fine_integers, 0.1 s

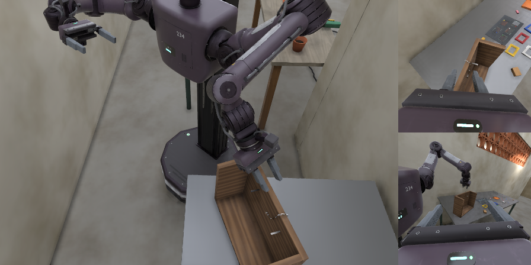R 388 -89 1277, -9 99 -7, 96 11 24, 110. L 347 575 1139, 2 66 -75, 98 -18 -13, 38. Camera 743 684 1825, -45 -42 -79, -68 73 -1
38790,-8873,127731,-10482,-14807,-12819,11000,34694,57513,113858,-19782,-15684,-6164,3800

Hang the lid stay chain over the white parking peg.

38785,-8829,127730,-10470,-14813,-12823,11000,35118,58969,113472,-18368,-17120,-5914,3400
